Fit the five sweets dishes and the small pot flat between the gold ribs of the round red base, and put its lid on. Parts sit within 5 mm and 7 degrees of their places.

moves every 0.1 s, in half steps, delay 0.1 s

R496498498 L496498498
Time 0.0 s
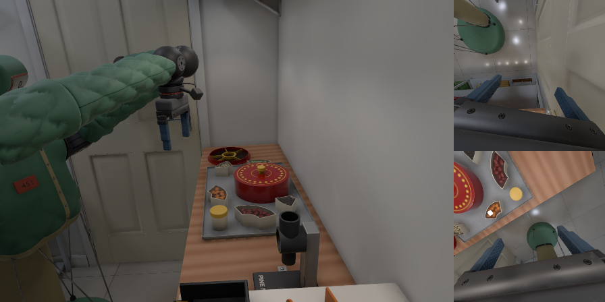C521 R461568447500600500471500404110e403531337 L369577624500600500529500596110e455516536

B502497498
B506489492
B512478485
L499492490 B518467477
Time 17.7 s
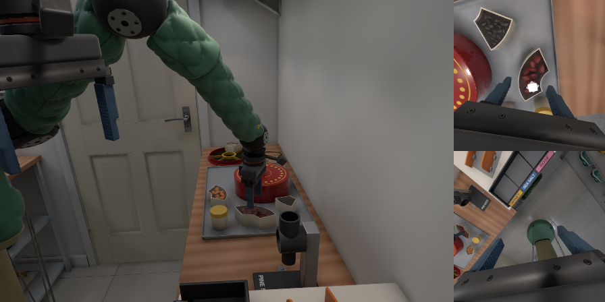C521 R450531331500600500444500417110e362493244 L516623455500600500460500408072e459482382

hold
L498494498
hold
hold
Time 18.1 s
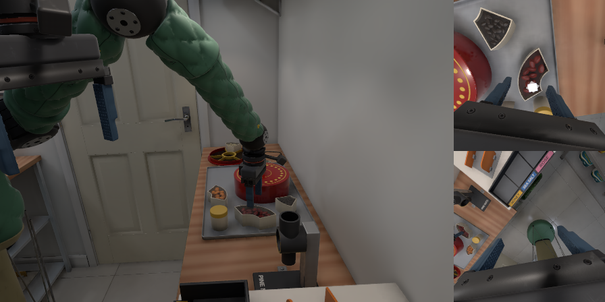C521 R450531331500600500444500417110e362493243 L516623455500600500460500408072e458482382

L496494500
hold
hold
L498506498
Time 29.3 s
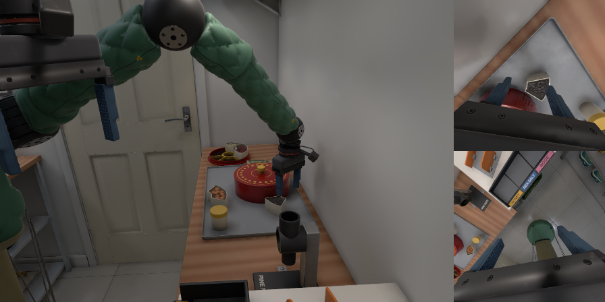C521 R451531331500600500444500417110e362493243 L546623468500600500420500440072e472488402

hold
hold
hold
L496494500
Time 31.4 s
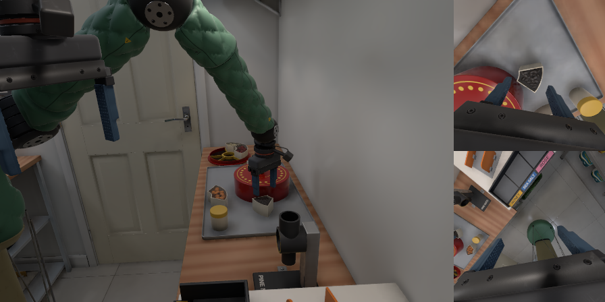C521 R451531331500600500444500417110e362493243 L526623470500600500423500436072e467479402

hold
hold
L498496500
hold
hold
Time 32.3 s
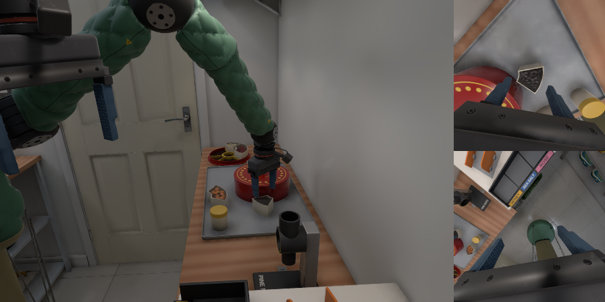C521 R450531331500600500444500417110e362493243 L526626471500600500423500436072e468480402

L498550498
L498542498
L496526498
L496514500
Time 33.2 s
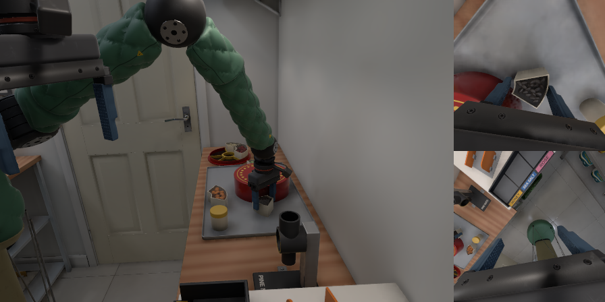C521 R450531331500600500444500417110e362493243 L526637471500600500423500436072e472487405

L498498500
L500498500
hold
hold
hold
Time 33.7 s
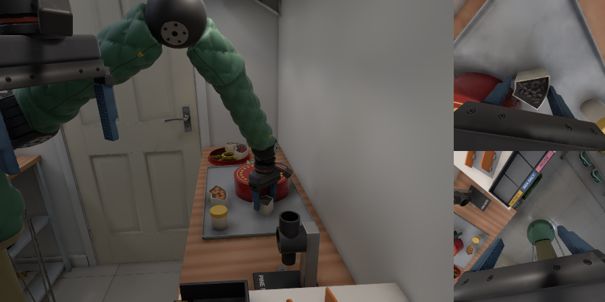C521 R450531331500600500444500417110e362493243 L526638471500600500423500436072e473487406

L496496500500500500478
hold
hold
hold
L498488500e503518486
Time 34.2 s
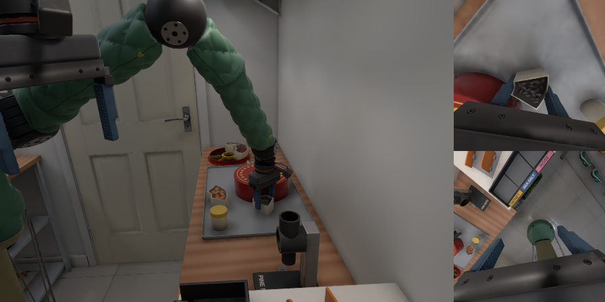C521 R450531331500600500444500417110e362493243 L526638471500600500423500436058e473487406

L498472500e496508480
L498448498e486492475
L496422498e478476472
L494404504e472466472
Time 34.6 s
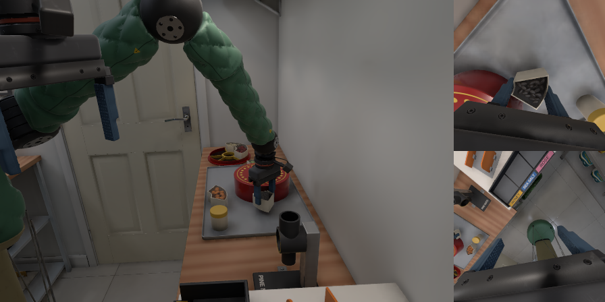C521 R451531331500600500444500417110e362493243 L526631471500600500423500436058e471485404

L493396515e472464480
L485410535500502500500e480468498
L473432563e494476525
L465456587500504500500e506484548
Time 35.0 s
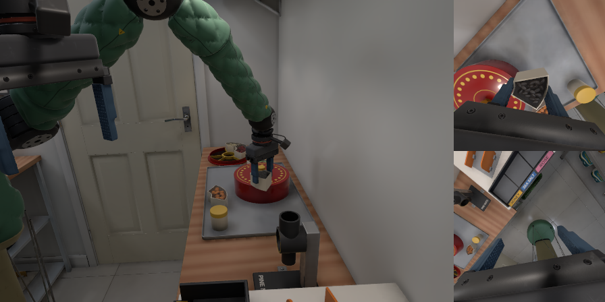C521 R450531331500600500444500417110e362493243 L524613475500600500423500436058e464474402

L461478602500504500500
L459492608500504500500
L459496604500504500500
L457496606
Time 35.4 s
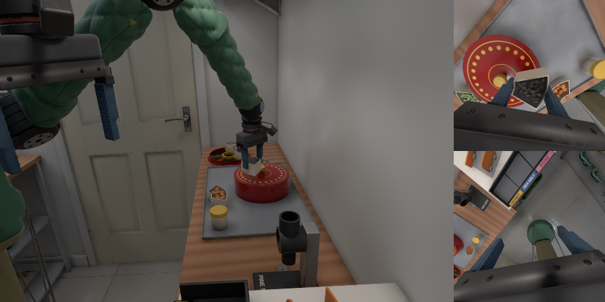C521 R451531332500600500444500417110e362493244 L517609496500600500421500438058e465469416

L455496604502504500500
L457494604502504500500
L457494606500504500500
L459496606500504500500
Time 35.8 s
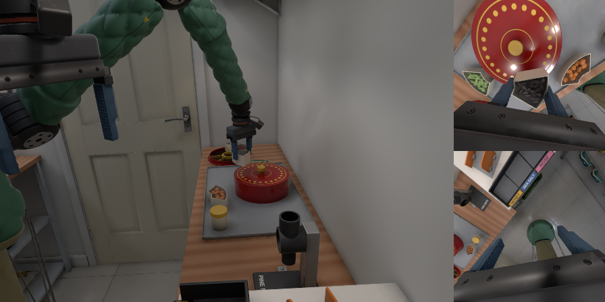C521 R450531331500600500444500417110e362493243 L508609518500600500420500441058e467467433

L459496606500504500500e514518575
L459496606502504500500e512520573
L459496606502504498500e508520576
L457496604500504498500
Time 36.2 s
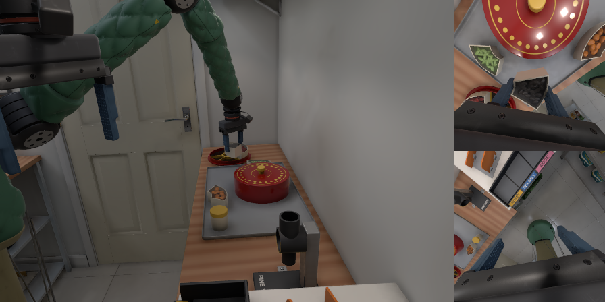C521 R450531331500600500444500417110e362493243 L501609540500600500418500443058e467467451

L457494604500504500500
L457494606500504500500
L459498604502504500500
L459508602502504500500
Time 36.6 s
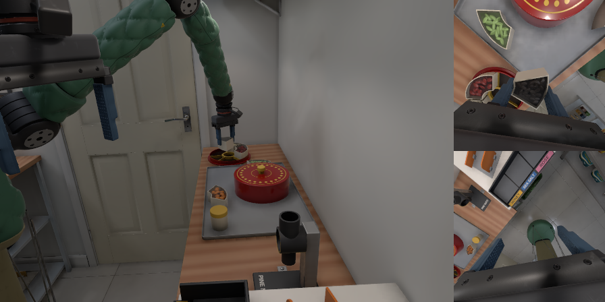C521 R450531331500600500444500417110e361494243 L492609561500600499416500445058e466469469

L461524602502504500500
L462542596500504500500
L463554589500504500500e507564584
L468552573
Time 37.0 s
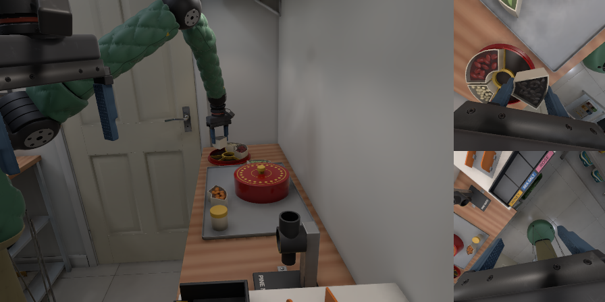C521 R450531331500600500444500417110e361494243 L485616581500600499415499448058e464475488

L475540556502502500500
L485520531
L491504511
hold
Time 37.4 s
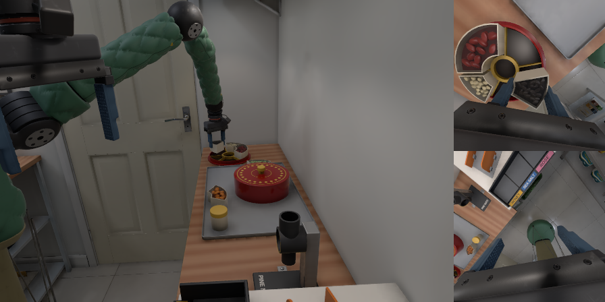C521 R450531331500600500444500417110e361494243 L481624592500600500414500449058e464483499

hold
L498496500
L498504502
L496514502500502498500
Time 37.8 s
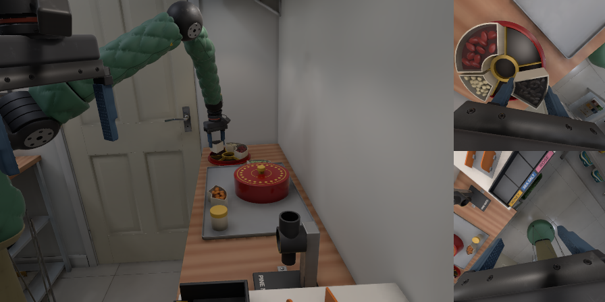C521 R450531331500600500444500417110e361494243 L481624592500600500414500449058e464483500

L494522501
L496526498
L498528498500500500500
L498530498
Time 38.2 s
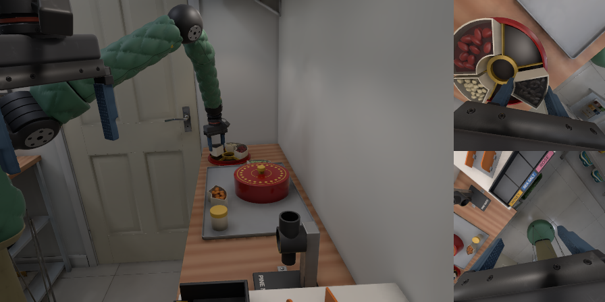C521 R450530331500600500444500417110e361494243 L481629592500600500414500450058e464485503

L496528500
L496522500
L498514500
L498510498
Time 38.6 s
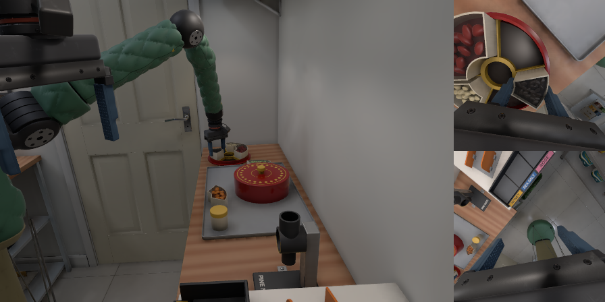C521 R450531331500600500444500417110e361494243 L481635592500600500414500450058e464489505

L496506498
hold
hold
hold
L498496500500500500514
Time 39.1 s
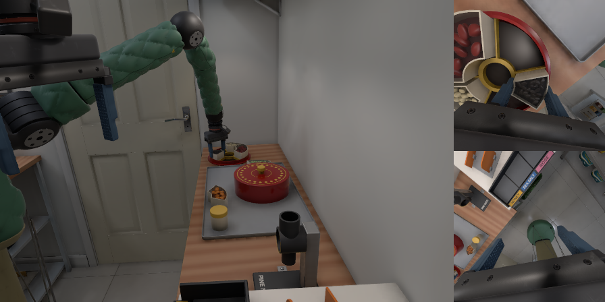C521 R450531331500600500444500417110e361494243 L481637592500600500414500450058e464490506

hold
hold
L496492500
L496480498
L498466498
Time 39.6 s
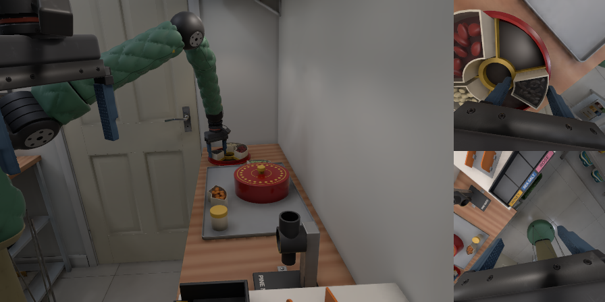C521 R450531331500600500444500417110e361494243 L481637592500600500414500450072e464490506

L499442492e509484467
L498426480e508470453
L500434452500502500500e509462441
L500458424500506500500e509464439
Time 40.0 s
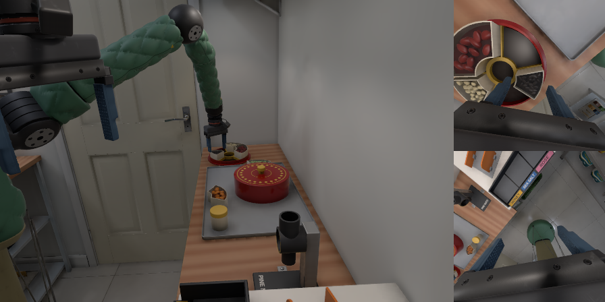C521 R450531331500600500444500417110e361494243 L481627590500600500413500450072e464484500

L502478403500508500500
L503492395500506500500
L503498393500506500500
L503498391498508500500
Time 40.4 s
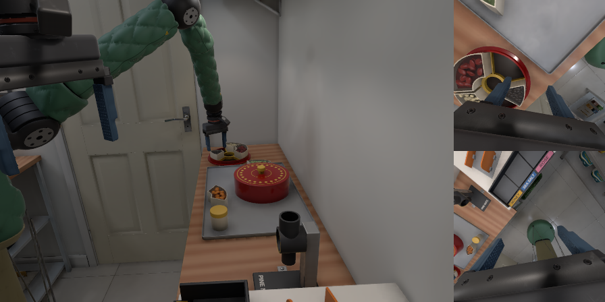C521 R450531331500600500444500417110e361494243 L482621572500600501412501453072e464474488

L501496390498508500500
L500496388498506500500e508480425
L502496387500506500500
L502496387500508500500
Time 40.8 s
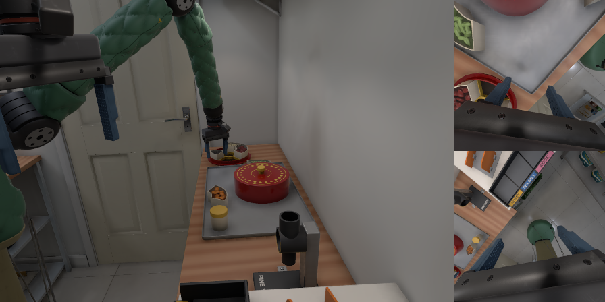C521 R450531331500600500444500417110e361494243 L482622550500600500409500458072e462466476

L502496387500508500500
L503496389498508500500
L503496389498506500500e505490423
L501496392498506500500e505492421
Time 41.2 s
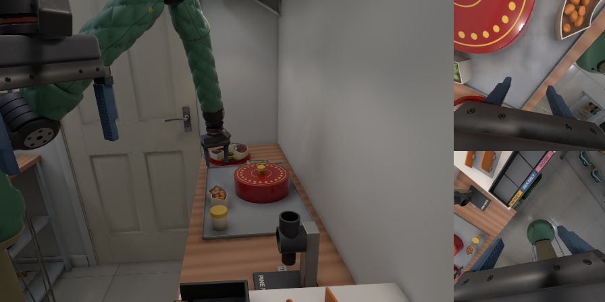C521 R450531331500600500444500417110e362494243 L484622527500600500407500463072e460460463

L503496389500506500500
L502496387500508500500
L503496391500508500500
L501498400498506500500
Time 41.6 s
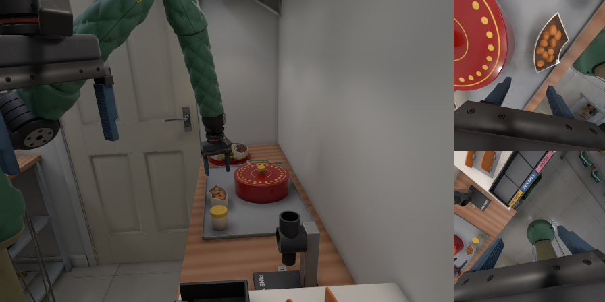C521 R450531331500600500444500417110e362493243 L485622505500600500406500467072e459456449

L500504424498504500500e505508441
L498508450e511514459
L498506476500502498500e512516475
Le511512483
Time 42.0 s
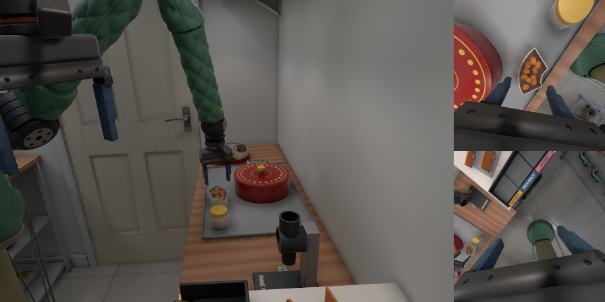C521 R450531331500600500444500417110e362493243 L485623488500600500404500470072e457454439

hold
hold
L498506498
L498518498
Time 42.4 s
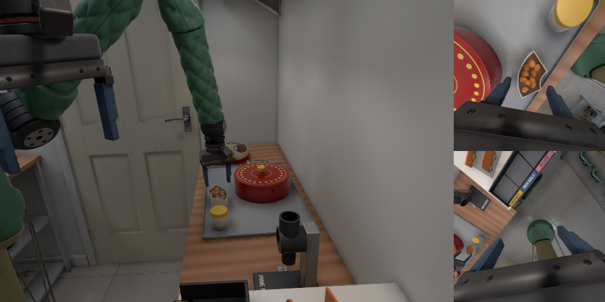C521 R450531331500600500444500417110e362493243 L485623487500600500404500471072e457454439

L498536500
L498548502
L498548502
L496540500
